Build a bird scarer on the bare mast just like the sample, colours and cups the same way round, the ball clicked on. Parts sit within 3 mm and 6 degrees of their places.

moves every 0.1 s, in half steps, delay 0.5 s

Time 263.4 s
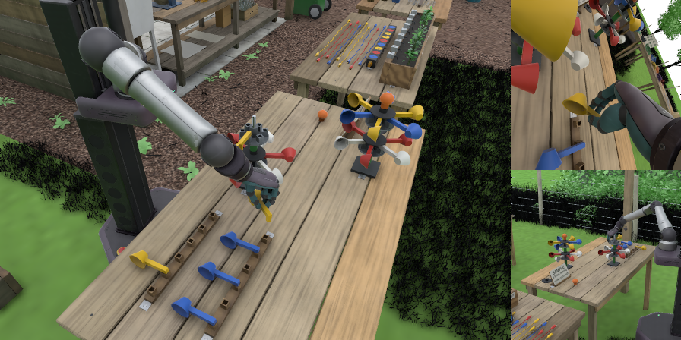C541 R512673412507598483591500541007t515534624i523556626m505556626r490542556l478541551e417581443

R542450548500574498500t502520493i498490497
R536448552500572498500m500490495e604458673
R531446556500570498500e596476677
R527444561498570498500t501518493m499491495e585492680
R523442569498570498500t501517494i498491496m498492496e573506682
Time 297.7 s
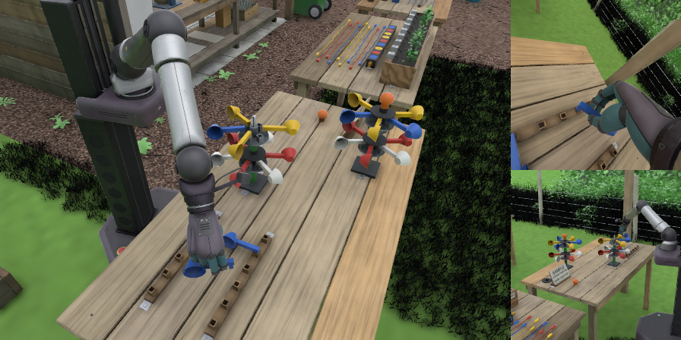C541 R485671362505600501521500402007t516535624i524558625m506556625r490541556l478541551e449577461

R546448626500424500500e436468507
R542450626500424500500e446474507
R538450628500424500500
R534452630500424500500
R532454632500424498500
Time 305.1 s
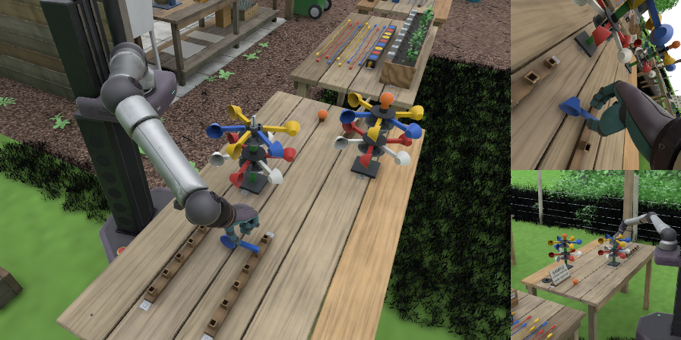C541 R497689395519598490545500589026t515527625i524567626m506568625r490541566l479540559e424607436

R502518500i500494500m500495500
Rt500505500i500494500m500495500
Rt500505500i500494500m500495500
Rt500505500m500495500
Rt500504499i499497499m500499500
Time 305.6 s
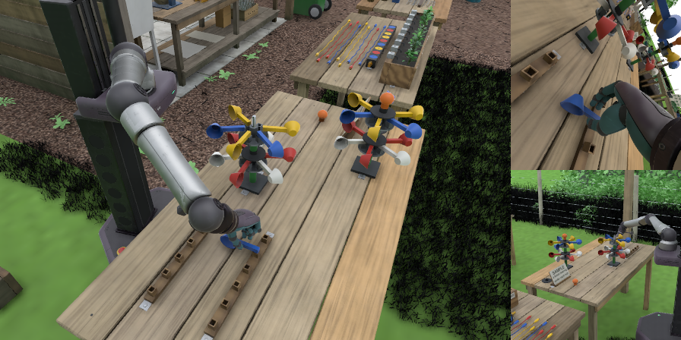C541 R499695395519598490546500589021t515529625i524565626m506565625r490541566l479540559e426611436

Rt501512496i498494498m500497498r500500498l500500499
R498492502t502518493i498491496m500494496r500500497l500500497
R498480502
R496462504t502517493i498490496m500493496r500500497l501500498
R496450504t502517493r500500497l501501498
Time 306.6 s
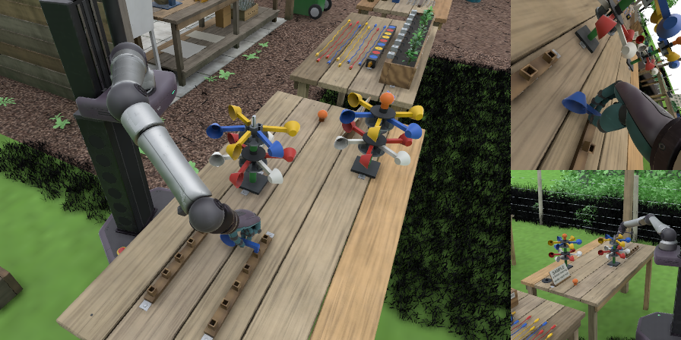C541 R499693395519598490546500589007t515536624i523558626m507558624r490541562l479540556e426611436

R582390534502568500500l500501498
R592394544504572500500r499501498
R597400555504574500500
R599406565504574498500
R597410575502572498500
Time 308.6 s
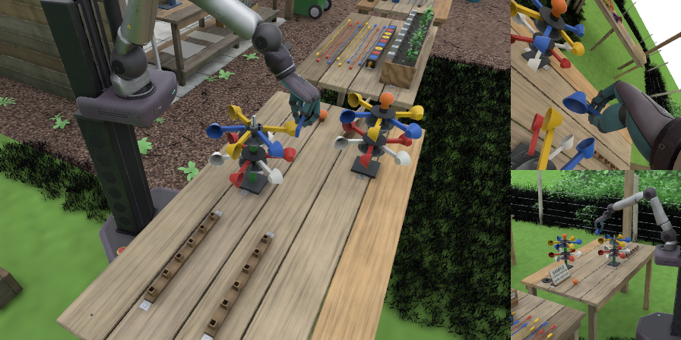C541 R537632455497599486594498465007t515536624i523558626m506558625r490542556l478541551e440545502

R442550547502506500500
R465544526
hold
hold
hold
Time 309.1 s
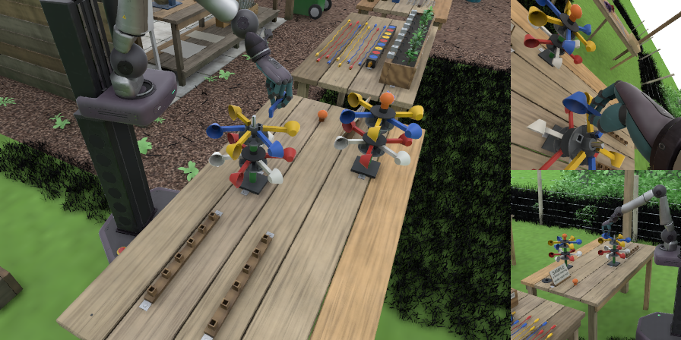C541 R520634478496599486588497453007t515536624i523558626m506558625r490543556l478541551e426538520

R496500500
hold
hold
R494500498498500498500
R492502498496500496500
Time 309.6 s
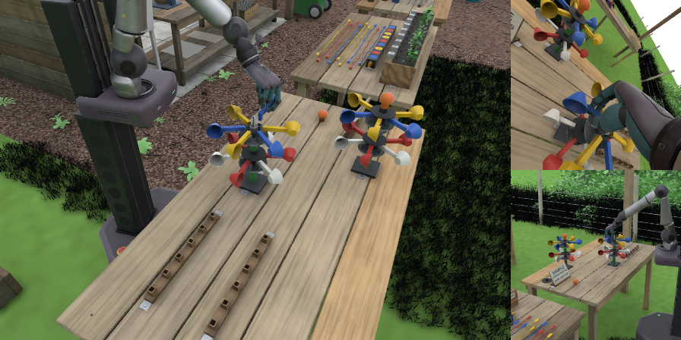C541 R515640483496599487587498452007t515536624i523558626m506558625r490543556l478541551e423537524

R490502498494500494500
R490504500494500492500
R492508500
R494514500
R496518500
R498520500
hold
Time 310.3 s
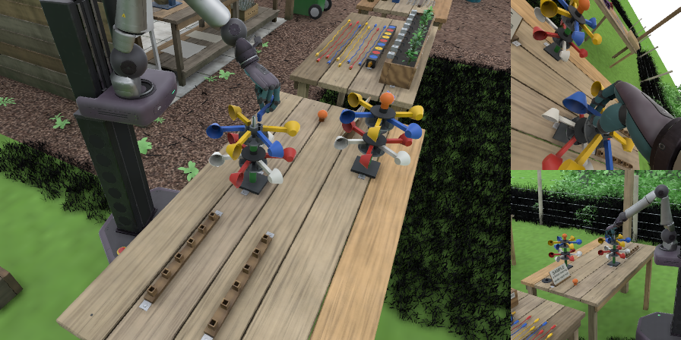C541 R514641483497599485587495452007t515536624i523558625m506558625r490543556l478541551e423537525

hold
R498502498
hold
hold
hold
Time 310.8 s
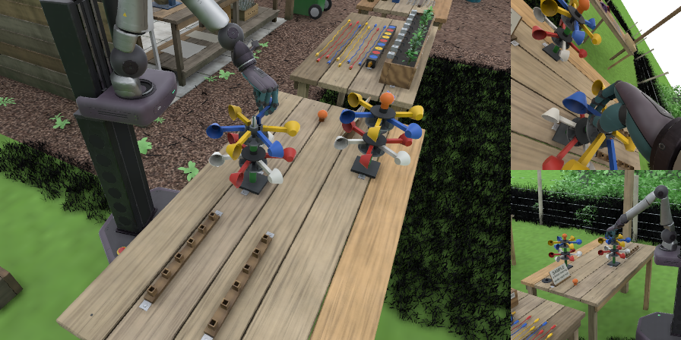C541 R513644483500599484587492452007t515536624i523558626m506558625r490543556l478541551e425538527

hold
hold
R496498498
hold
hold
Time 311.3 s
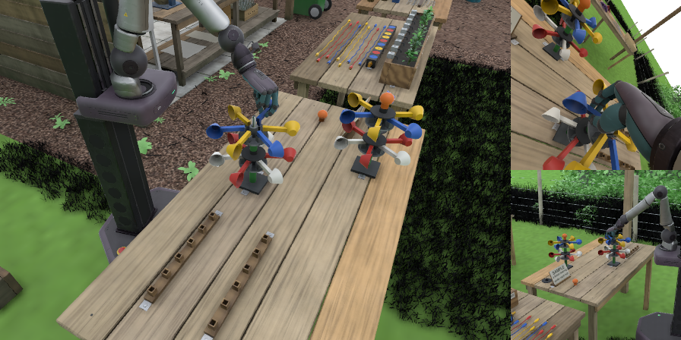C541 R513645483500599484587492452007t515536624i523558625m506558625r490543556l478541551e426538528

R498506500500500498500
R498514500500498498500
R494518502500496498500
R492514500500492498500
R492508502
R494504500
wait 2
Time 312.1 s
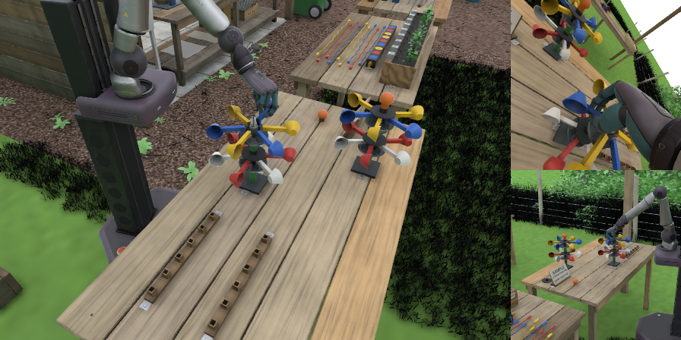C541 R513646483500599484587492452007t515536624i523558625m506558625r490543556l478541551e427539528

hold
R498502498t501508497i500495498m500496498
Rt499500500i500499500m500499500
R498502498t500498500i500502500m500502500
R498498500t500497500i500505500m500504500
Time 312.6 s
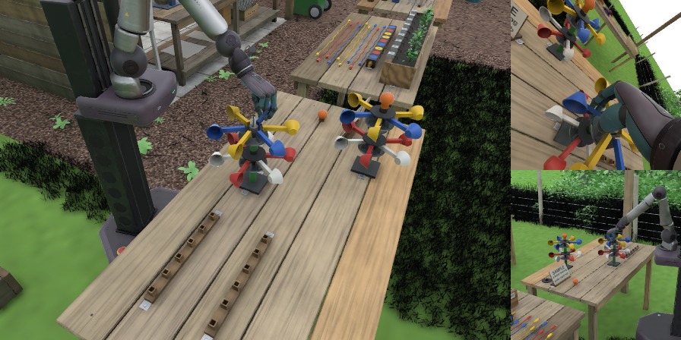C541 R512648483501599484589491455007t515536624i523558625m506558625r490543556l478541551e427539529

R498486502t500493500i500510500m500509500r500499502l500499501
R498470504t500492500i500508500r500499504l501497503
R498458504t501495500m500505500r500499503l500498505
R498454498i500501500m500501500r500499506l500499503
R503464480r500499505l500500502
R510476462r500499505l501500502
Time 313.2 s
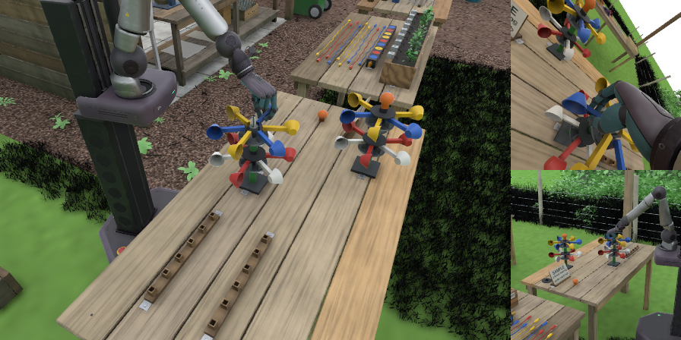C541 R513648483501599484589491455012t514533624i523560626m506560625r490543556l478541551e428539529

R512486453r500500502
R512494457r500500502l501500502
R509496470500498500500r500500501l500500502
hold
hold
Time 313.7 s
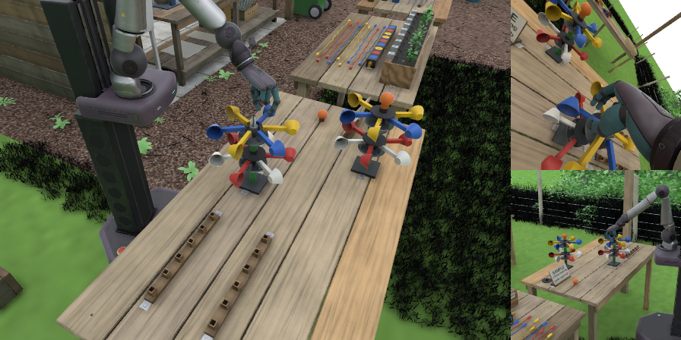C541 R513642483502599484589491455026t515527624i523568626m506568625r490541562l478539555e422537525

Rl500500501
hold
hold
Rt500499501i500502501
Rt499491502i499511502m500493496
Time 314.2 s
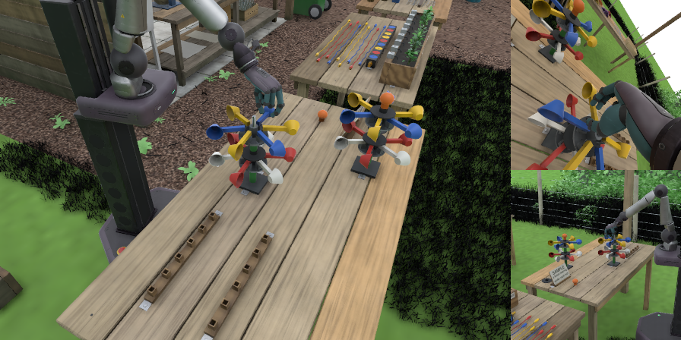C541 R515640476501599484589491455026t515527624i523568626m506567625r490540566l479539558e424537521

Rt499477502i496524501m499479477
Rt500468499i496532498m500477461
Rt501471497i494526496m500487459
Rt501482497i495514497m501499475
Ri496505498m501500488
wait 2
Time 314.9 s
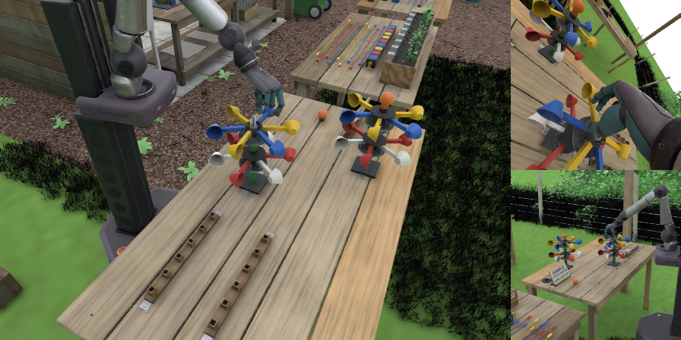C541 R515640475501599484589491456036t514517626i522579628m506557618r490540566l478539559e424537521

hold
B501502500
B503509500
R498498500 B507517500
B510526500
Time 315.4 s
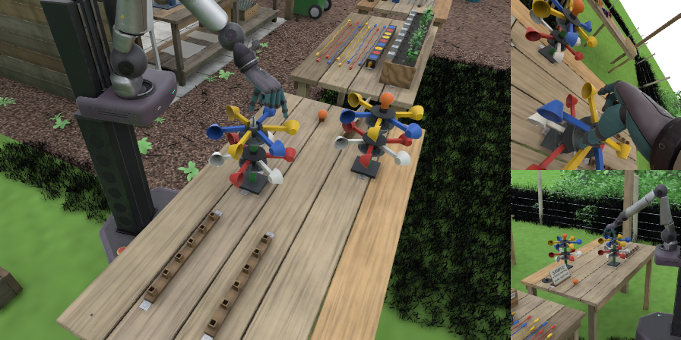C541 R515640475501599484589491456071t515488623i515605624m506544575r490540566l478539559e424537521

B513534500
B515541500
B517547500
B520552500
B522556500
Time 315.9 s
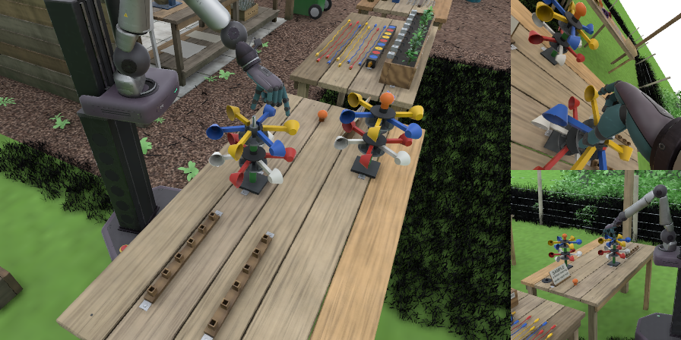C541 R518640479502599484589491456072t515488623i515605623m507543575r490540566l478539559e426537524

B523560500
B523563500
B524565500
B524565500
B524565500
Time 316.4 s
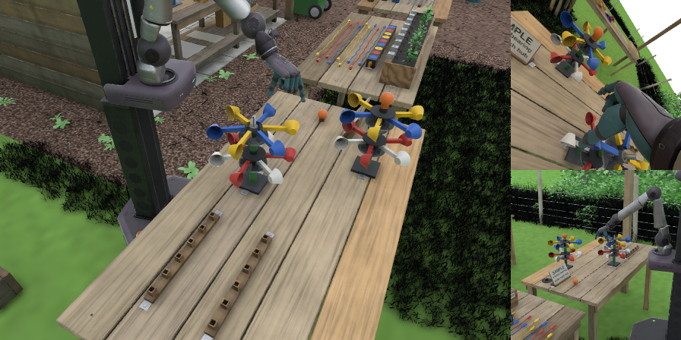C541 R533640502502599484589491456072t515488623i515605623m507543575r490540566l478539559e440537545

B524563500
B523560500
B522557499
B520552499
B517547500
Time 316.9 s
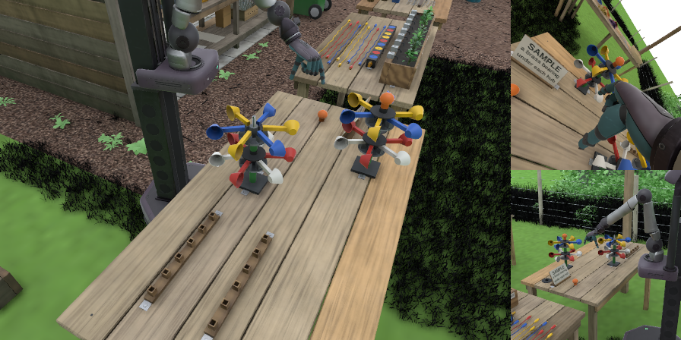C541 R553640533501599484589491456072t515488623i515605623m507543575r490540566l478539559e460537575

B515540500
B513534500
B510526500
B506518500
B503510500
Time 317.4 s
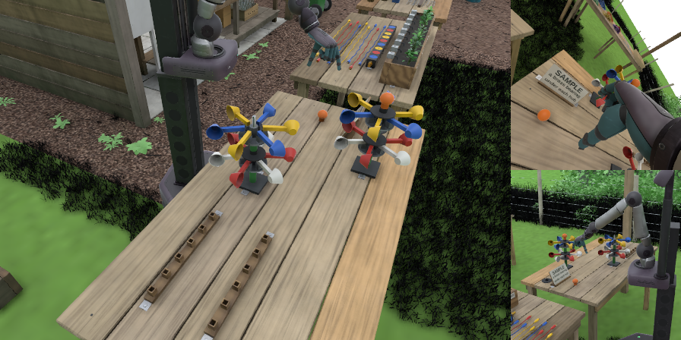C541 R570640558501599483589491456072t515488623i515605623m507543575r490540566l478539559e479537604

hold
hold
hold
hold
hold
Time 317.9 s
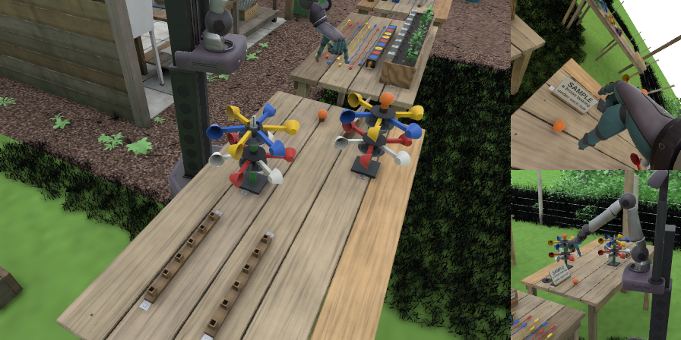C541 R581640574501599483589491456072t515488623i515605623m507543575r490540566l478539559e489537619

hold
hold
hold
hold
hold
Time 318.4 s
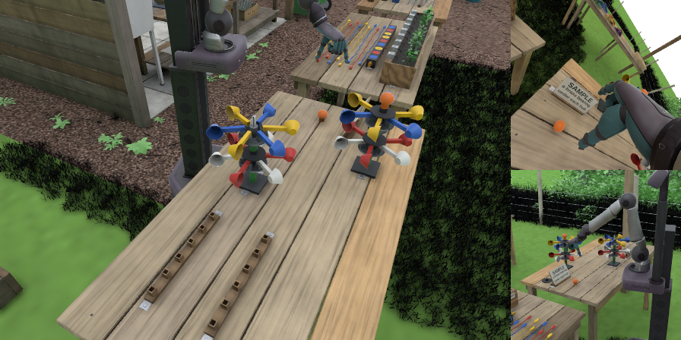C541 R581640574501599484589491456072t515488623i515605623m507543575r490540566l478539559e489537620

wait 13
R505510488t500504501i500492502
R515518477500498500500t500511501i500482497
R542508460502494500500t500515500i500483496
R569486449502490500500t500513497i500486489
R595464442504484500500t500511492i501488486
R609450443504482500500t500512484i501489489
R619446446504478498500t501510486i501497494
